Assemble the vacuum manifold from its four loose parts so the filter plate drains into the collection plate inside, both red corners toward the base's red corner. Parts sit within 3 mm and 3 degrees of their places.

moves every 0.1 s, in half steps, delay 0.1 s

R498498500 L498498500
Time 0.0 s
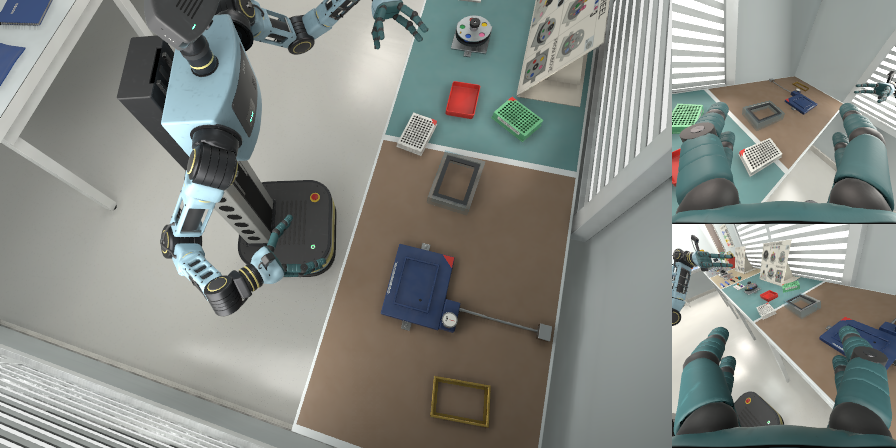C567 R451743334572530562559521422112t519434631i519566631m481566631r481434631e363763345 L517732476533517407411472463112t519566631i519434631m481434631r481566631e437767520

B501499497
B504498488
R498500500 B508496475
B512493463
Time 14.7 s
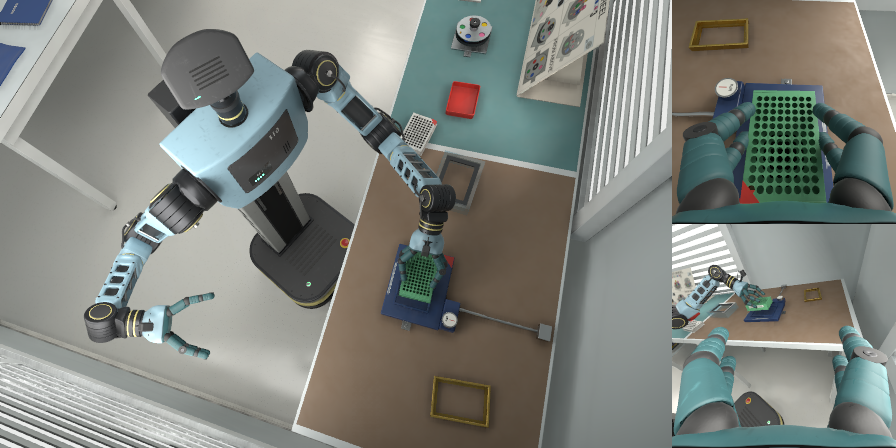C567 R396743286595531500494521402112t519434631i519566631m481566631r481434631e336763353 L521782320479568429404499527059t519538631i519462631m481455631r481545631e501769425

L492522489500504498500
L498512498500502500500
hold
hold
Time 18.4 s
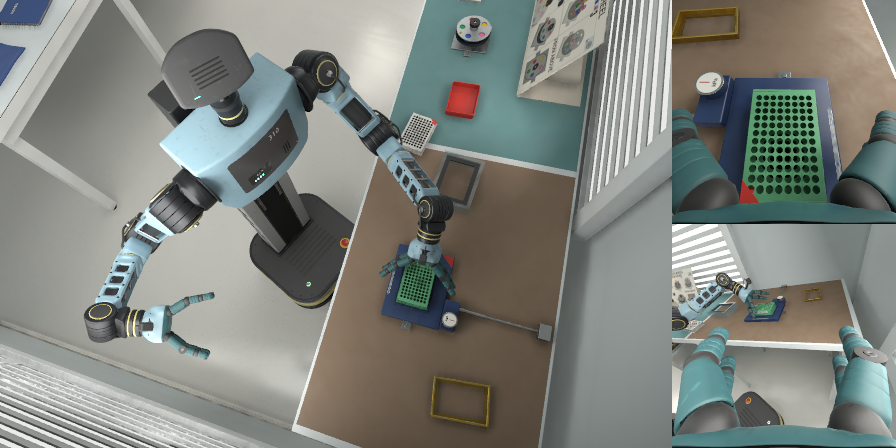C567 R396743286595530500494521402112t519434631i519566631m481566631r481434631e336763353 L521790318478568430405500530112t519594613i519406613m481408615r481593614e499770423

L498480502
L499462504
L497446509
L494430515e510494500
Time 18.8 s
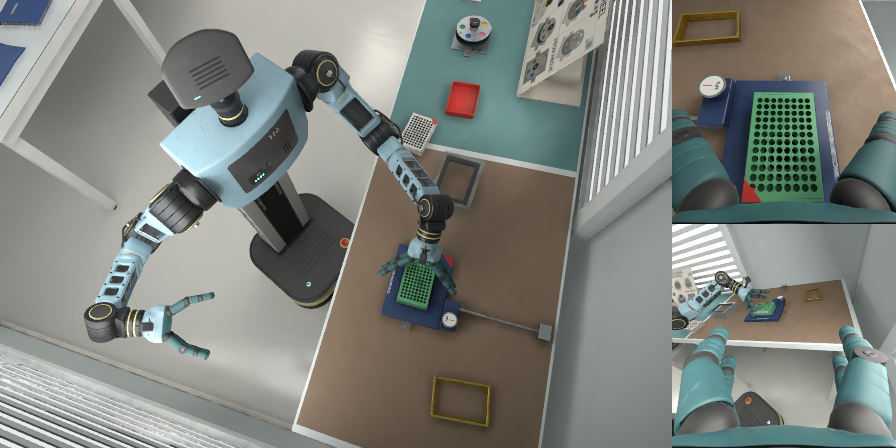C567 R396743286595530500494521402112t519434631i519566631m481566631r481434631e336763353 L520788318478568430405500530112t519595613i519405613m481408615r481593614e499769423

L490422524e509494505
L483420535e508496511
L479422546
L476426552
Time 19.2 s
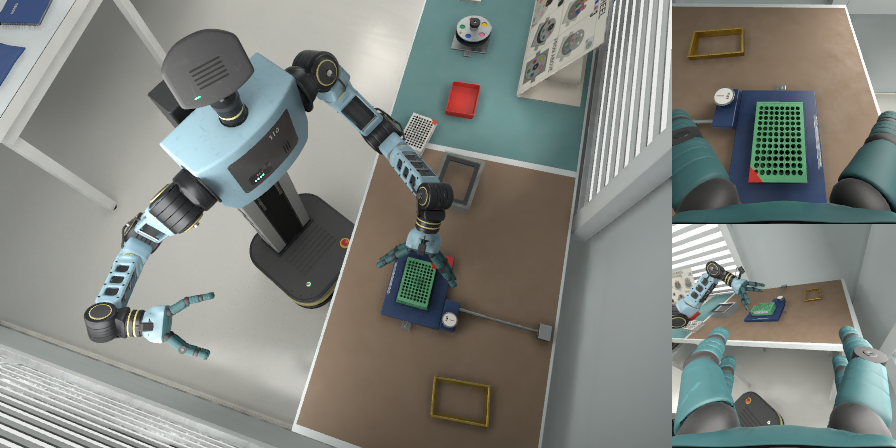C567 R396743286595530500494521402112t519434631i519566631m481566631r481434631e336763353 L519775321479568430404500529112t519595613i519405613m481408615r481593614e501768424

L474428555500500502500
L476436550
L478446542
L485460531e503498506
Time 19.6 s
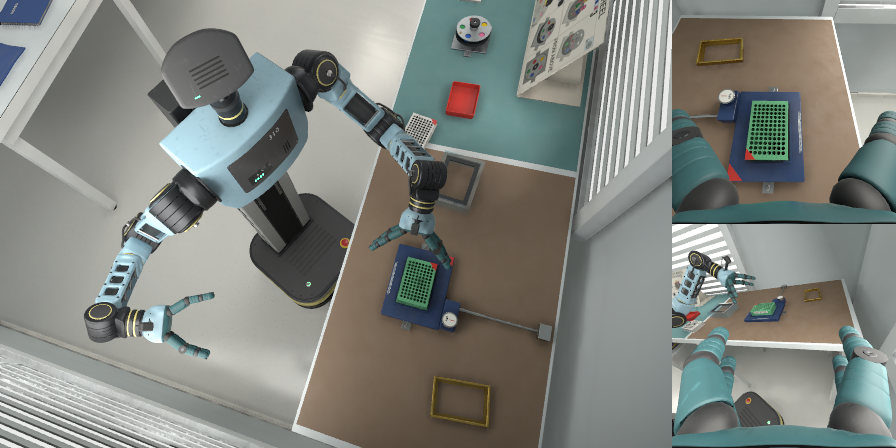C567 R396743287595530500494521402112t519434631i519566631m481566631r481434631e336763353 L515763330479568429404500529112t519595613i519405613m481408615r481593614e503768428

L491472522
L494484513
hold
hold
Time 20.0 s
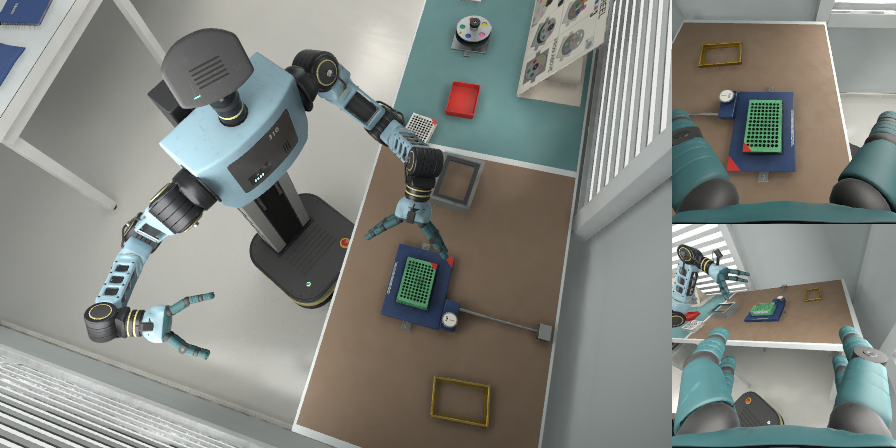C567 R396743286595530500494521402112t519434631i519566631m481566631r481434631e336763353 L513758334478568430404500529112t519595613i519405613m481408615r481593614e504767429

hold
hold
B499499505
B498498513
B497496523
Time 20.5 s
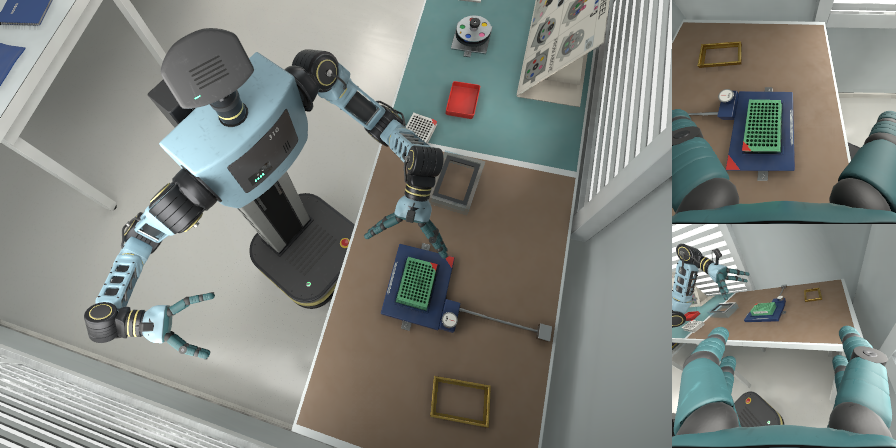C567 R396743286595531501494521402112t519434631i519566631m481566631r481434631e336763352 L513758334478568430404500529112t519595613i519405613m481408615r481593614e503767430

B496494532
B495493540
B495492548
B494490556
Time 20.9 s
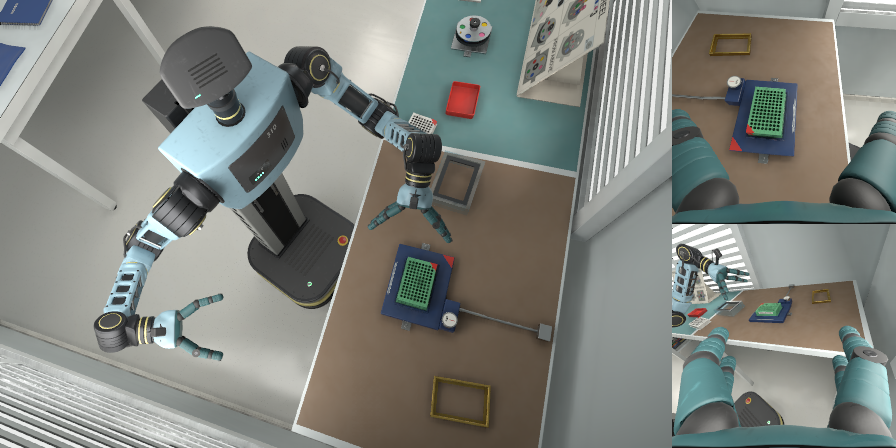C567 R404743285595530509503521402112t519434631i519566631m481566631r481434631e339763345 L516758343485568428402500520112t519595613i519405613m481408615r481593614e498767437

L500500502 B493489563
B492488568
B491487573
B491486577
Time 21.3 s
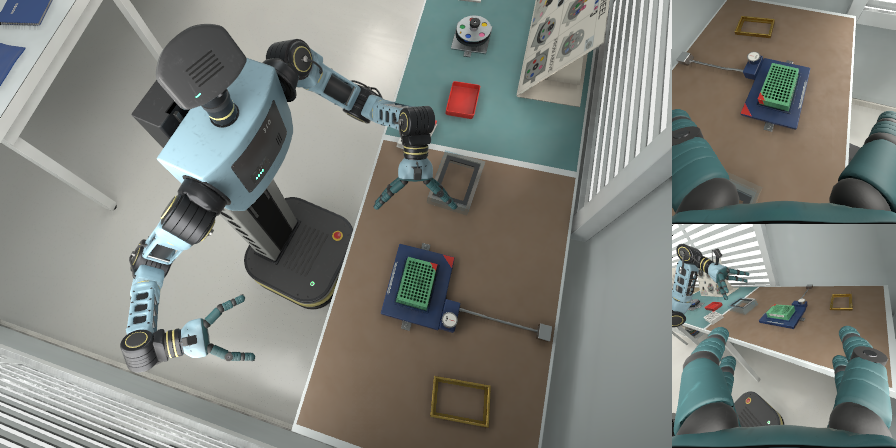C567 R421743284591531527521521404112t519434631i519566631m481566631r481434631e346763332 L520758362498568426400499502112t519595613i519405613m481408615r481593614e485767451

B491486580
B491486581
B491485581
B491485581
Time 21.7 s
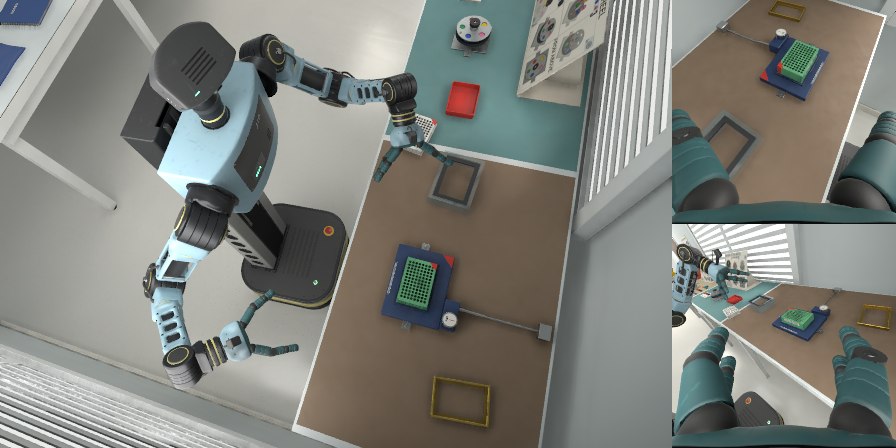C567 R442743288582530548543521412112t519434631i519566631m481566631r481434631e358763316 L520758387516568428402500478112t519595613i519405613m481408615r481593614e465767466

B491486580
B491487576
B491487572
B492488567
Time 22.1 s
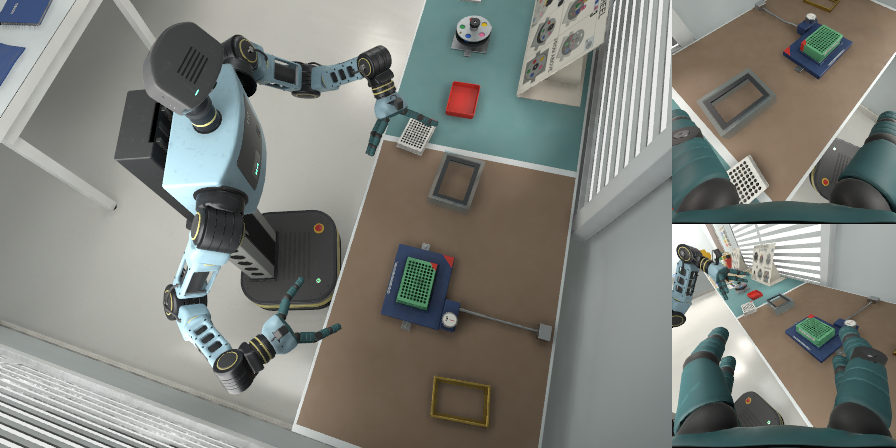C567 R462743297569530566563521425112t519434631i519566631m481566631r481434631e373763304 L514758412532568434410500456112t519595613i519405613m481408615r481593614e442767475

B493489562
B494491555
B494492547
B495493539
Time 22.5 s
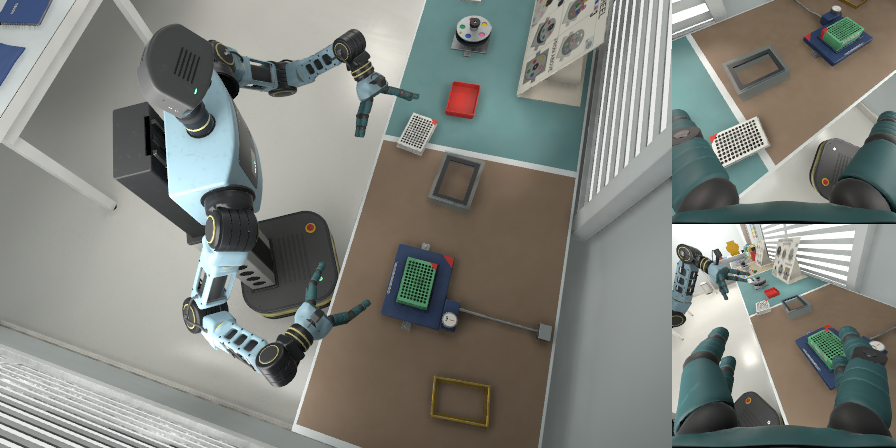C567 R476743307555530578576521438112t519434631i519566631m481566631r481434631e387763297 L506758429544568441420500439112t519595613i519405613m481408615r481593614e423767478

B496494531
B498496521
B499498511
hold
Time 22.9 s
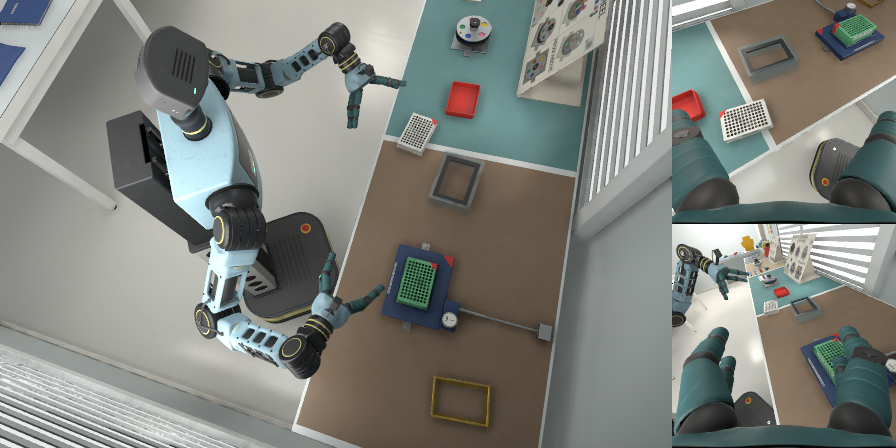C567 R482743313547530583581521446112t519434631i519566631m481566631r481434631e395763295 L500758438550568446427500432112t519595613i519405613m481408615r481593614e413767478

hold
hold
hold
hold
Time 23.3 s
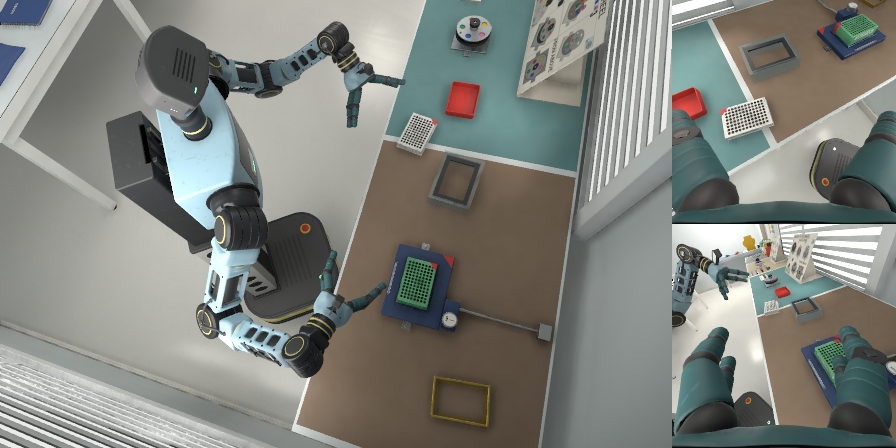C567 R483743313547530583582521446112t519434631i519566631m481566631r481434631e395763295 L500758438550568446427500432112t519595613i519405613m481408615r481593614e412767478

Rt500498499i500502499m500502499r500498499
Rt500492496i500509496m500509496r500491496
Rt500482490i500519490m500519490r500481490
Rt500476485i500524485m500524485r500476485
Rt500480486i500521485m500521485r500479485
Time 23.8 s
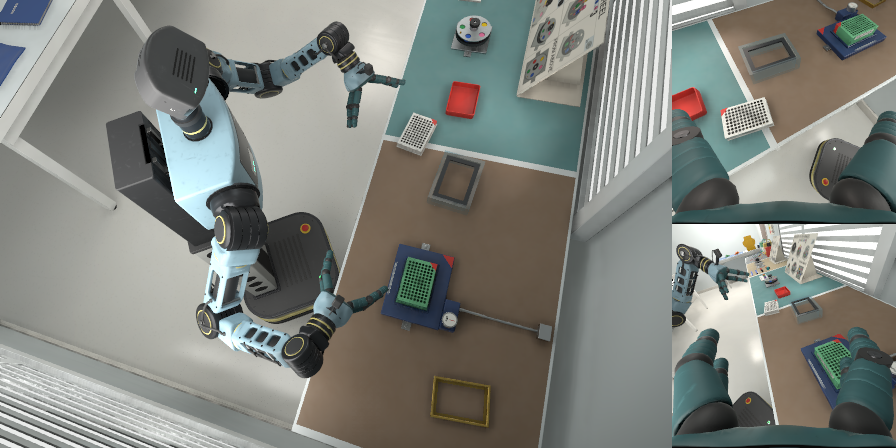C567 R483743313547530583582521446112t519422625i519577626m481577626r481423626e395763295 L500758438550568446427500432112t519595613i519405613m481408615r481593614e412767478

hold
hold
Rt500498498
hold
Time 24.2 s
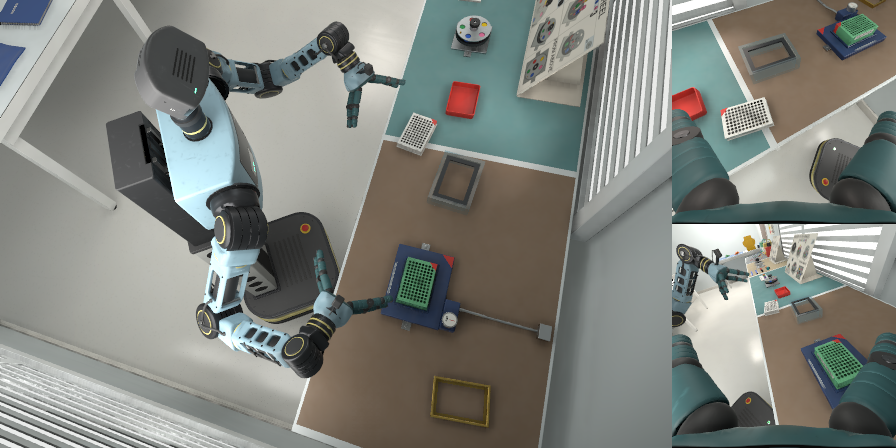C567 R483743313547530583582521446112t519406613i519594613m481594613r481406613e395763295 L500758438550568446427500432112t519595613i519405613m481408615r481593614e412767478

R499500504t500511507i500489507m500489507r500511507 L494498503
R503500508t500513508i500487508m500487508r500513508 L489498508500496500500
R513504518498498500500t500513508 L481496519500492500500
R523506531496498503500t500505503i500495502m500495502r500505502 L467494534500486500500
R538512547492498503500t500502501i500499501m500499501r500501501 L453490548500480500500
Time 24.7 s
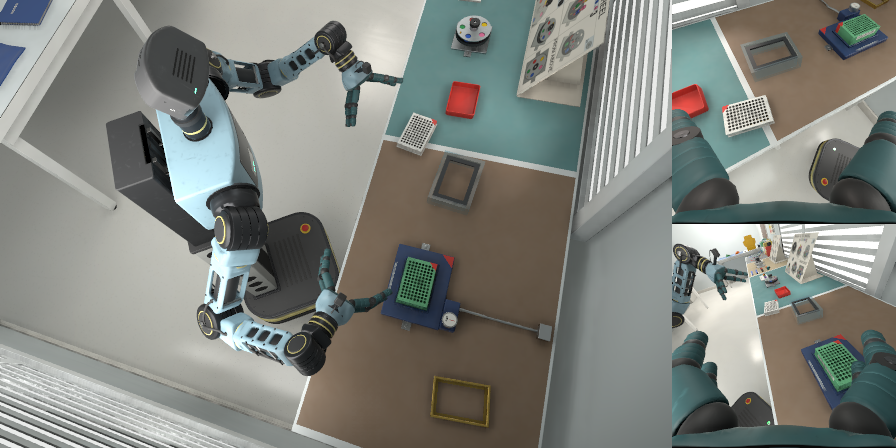C567 R484743315546531583582521446112t519419621i519582621m481582621r481418621e396763294 L498757440552568447429499430112t519595613i519405613m481408615r481593614e411768478

R550516563490496504500t500506504i500492505m500492505r500508505 L441488560500474500500e438512518
R563522577490496504500t500502501i500496502m500496502r500504502 L437488565500472500500e433512515
R573524590488494504500t500506503i500490505m500490505r500510505 L439488560500474500500e437510512
R580526597486494504500t500498499i500502499m500502499r500498499 L449492551500478500500
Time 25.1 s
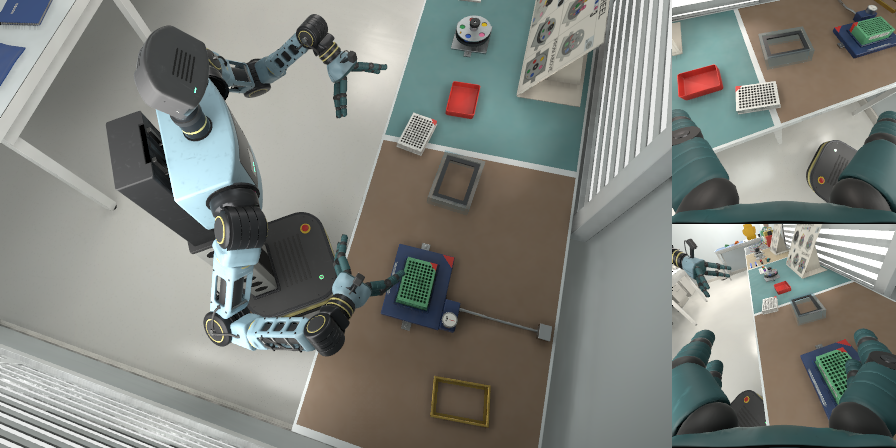C567 R493747326543536583583521448112t519423624i519577624m481577624r481423624e401762291 L489756450559567455440500420112t519595613i519405613m481408615r481593614e402769481

R583528600485494504500 L462494538500484500500
R585528600484494502500t500496498 L475496524500490502500
R585528602484494502500
R585528602484494501500
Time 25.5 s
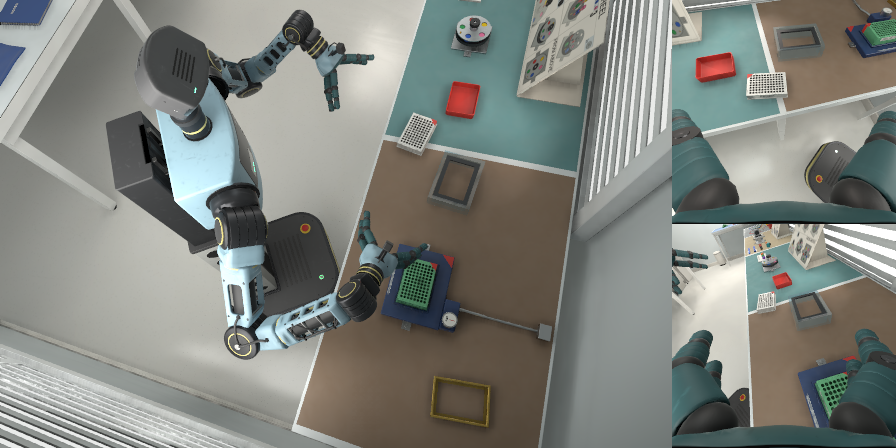C567 R508752342538544581585519450112t519421623i519579623m481579623r481421623e416759283 L483755456563567461448499415112t519595613i519405613m481408615r481593614e394770483

R585528602484494501500
R583528600484494499500
R584528598484494499500
R586530594483496497500e628472539
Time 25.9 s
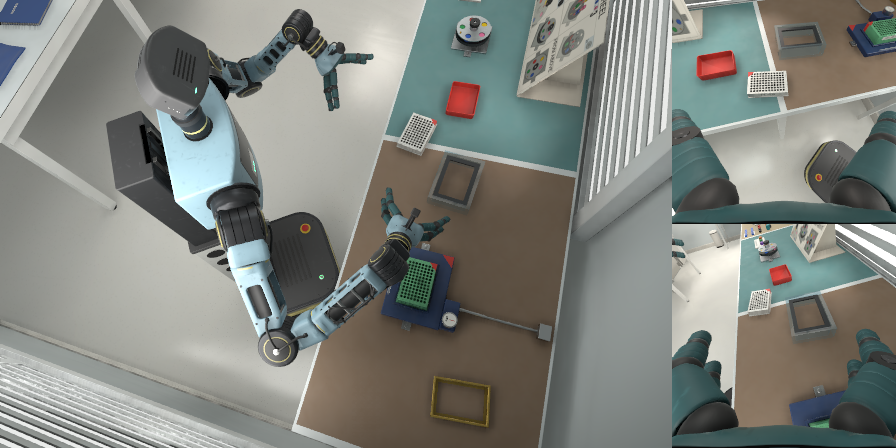C567 R522757360533552579587516453112t519420623i519579623m481579623r481421623e438751278 L483755456562568461448499415112t519595613i519405613m481408615r481593614e394770483

R588530593483496497500e618504570
R586528598483494495500
R585526602483492495500
R583524602483492493500
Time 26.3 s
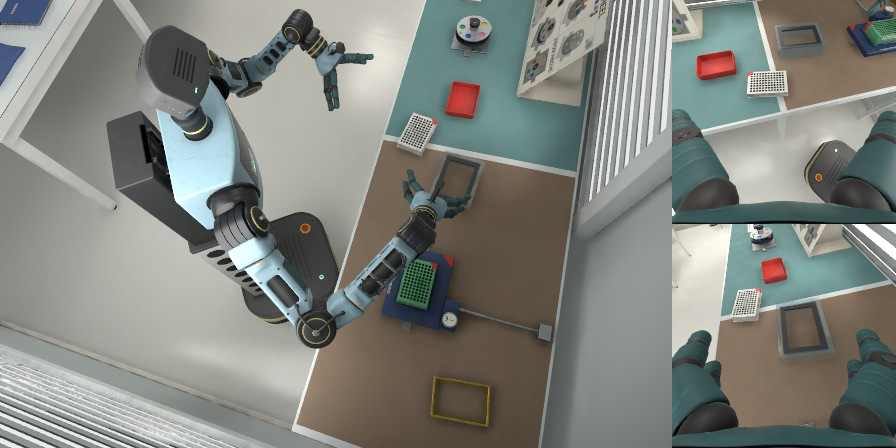C567 R537763376530559575589510456112t519420623i519579623m481579623r481421623e459749288 L483755456562568461448499415112t519595613i519405613m481408615r481593614e394770483

R578524599483492493500
R569526588485492492500
R556532574487494494500
R544542558491496493500
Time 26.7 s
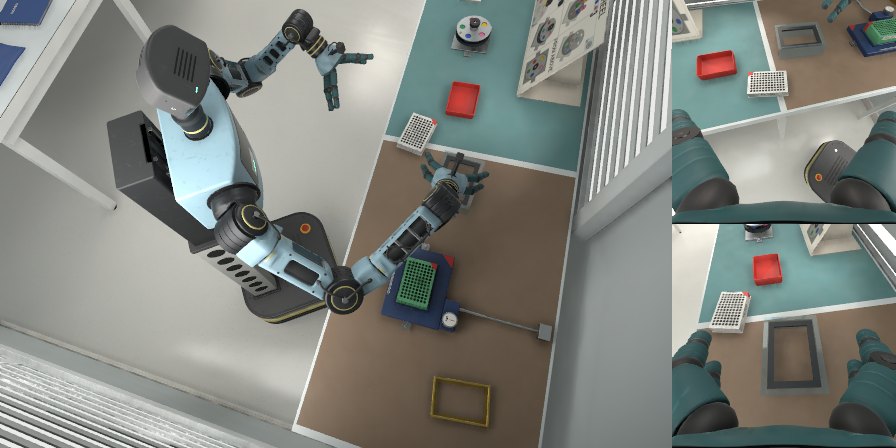C567 R550768392528565571592504460112t519420623i519579623m481579623r481421623e473751307 L483755456562568461448499415112t519595613i519405613m481408615r481593614e393770483

R531552540493498495500
R518556525
R508554513
R503546506
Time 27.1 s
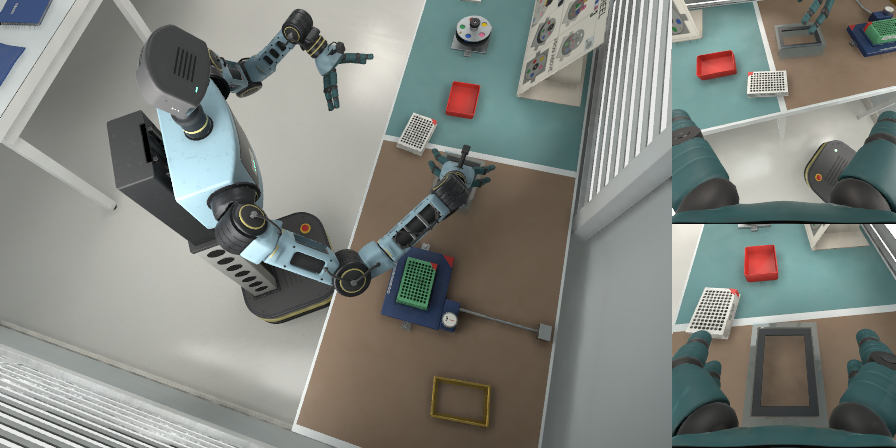C567 R555776398528567569592501462112t519420623i519579623m481579623r481421623e477751317 L483755456562568461448499415112t519595613i519405613m481408615r481593614e393770483

R498532500
R498520498
hold
hold
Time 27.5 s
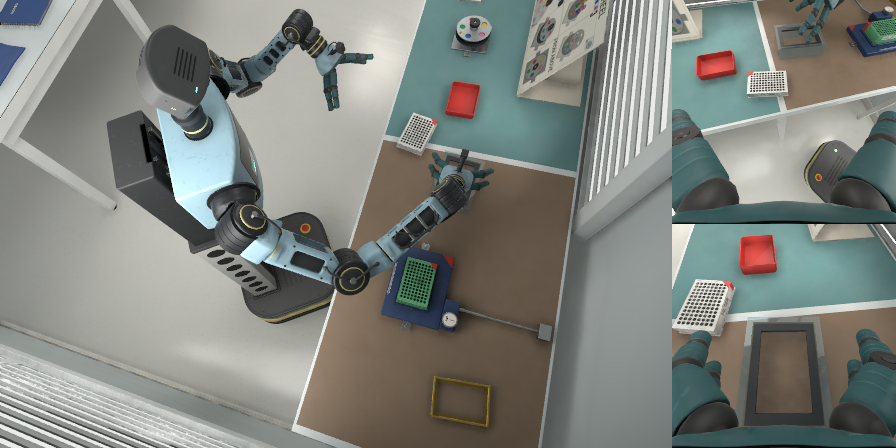C567 R556782399529567569592500462112t519420623i519579623m481579623r481421623e477753318 L483755456562568461448499415112t519595613i519405613m481408615r481593614e393770483

hold
R498498500
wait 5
R496498499
R496496499
hold
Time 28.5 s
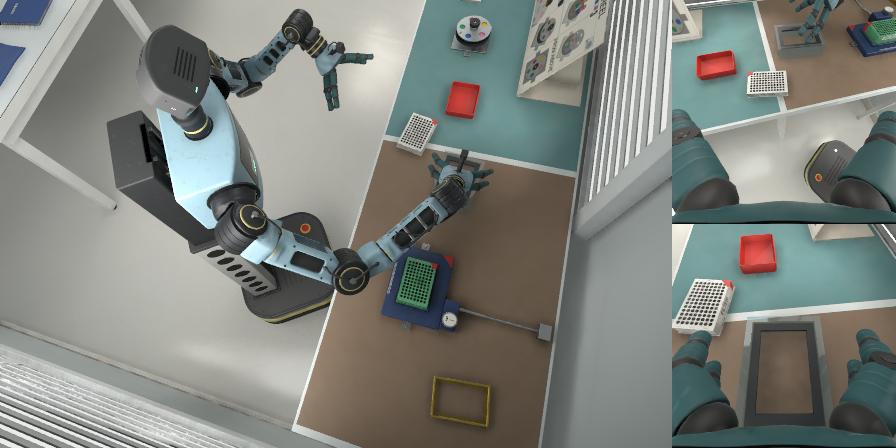C567 R556782399529567569592500461112t519420623i519579623m481579623r481421623e476753318 L483755456562568461448499415112t519595613i519405613m481408615r481593614e393770483

hold
hold
R498508500t500502501i500496502m500496502r500504502
R498520500t500508504i500487506m500487506r500513506
R498534498t500503502i500494503m500494503r500506503
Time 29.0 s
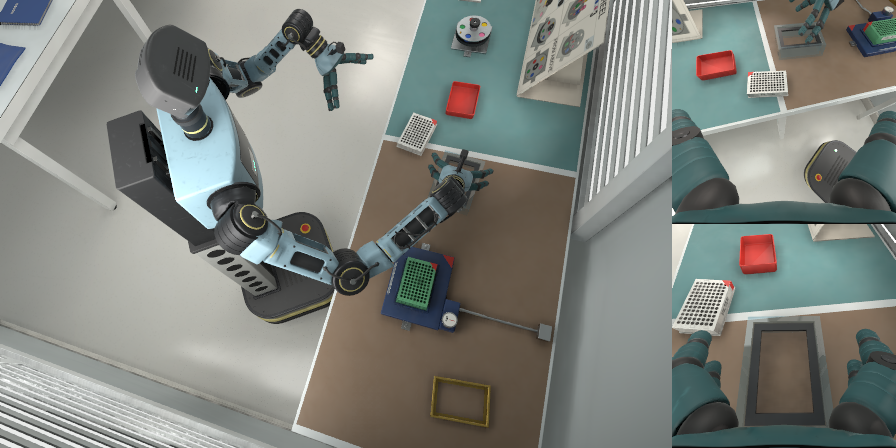C567 R556782399529567569592500461112t519421623i519579623m481579623r481421623e476753318 L483755456562568461448499415112t519595613i519405613m481408615r481593614e393770483

R498540498500498500500t500510504i500485506m500485506r500515506
R498536498t500500501i500500501m500500501r500500501
R498526500t500506503i500490504m500490504r500509504
R498516498t500495498i500509496m500509496r500491496
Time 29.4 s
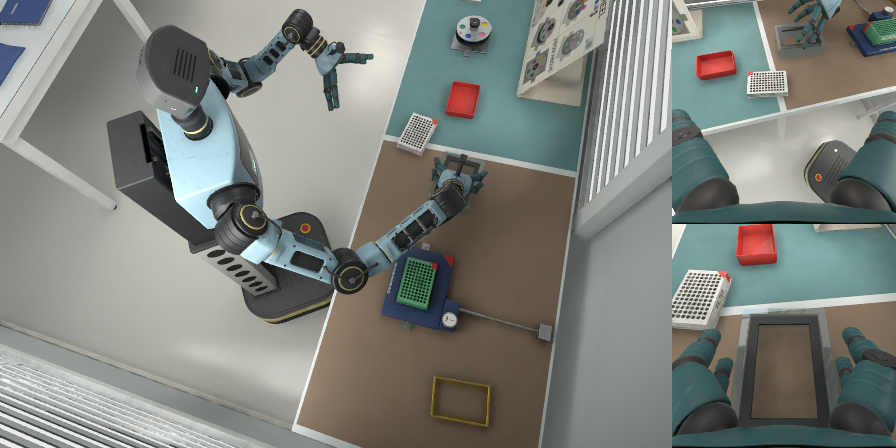C567 R556788399528567569593500462112t519429627i519567629m481567629r481433629e475755319 L483755456562568461448499415112t519595613i519405613m481408615r481593614e393770483

Rt500496498
Rm500510496r500491496
Rm500505498r500496498
Rm500501500
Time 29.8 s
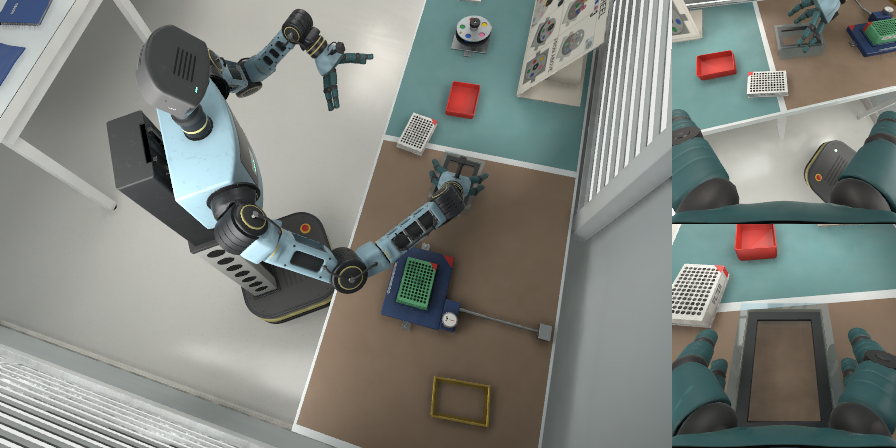C567 R555791399528567569593500462112t519425625i519574626m481575626r481425626e475756320 L483755456562568461448499415112t519595613i519405613m481408615r481593614e393770483

Ri500501500m500499500
Rt500511506i500490506m500486506r500512506
R498496500i500489506
Rt500511505i500488505r500511505
Rt500510501i500489502m500504498r500497498
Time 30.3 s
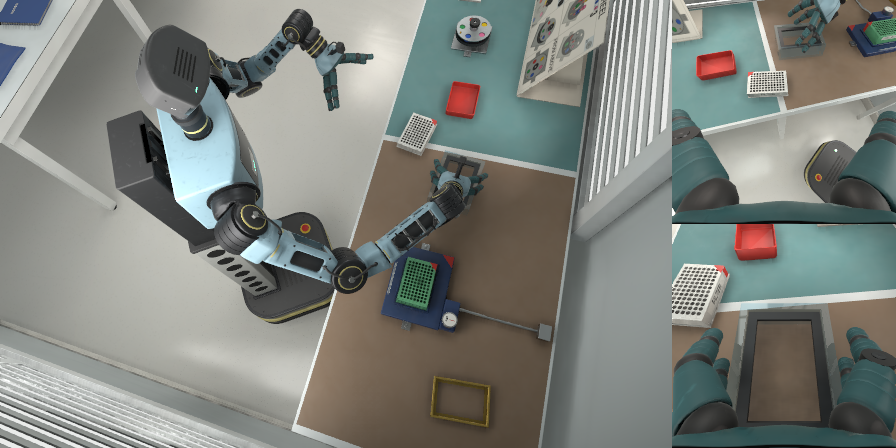C567 R555791399528567569593500462112t519432630i519570629m481569629r481430629e475756320 L483755456562568461448499415112t519595613i519405613m481408615r481593614e393770483

Rt500506500i500493501r500496498
Rt500505500i500494500r500497499
Rt500502501i500497501m500499501r500501501
Rt500510502i500485503m500486506r500514506
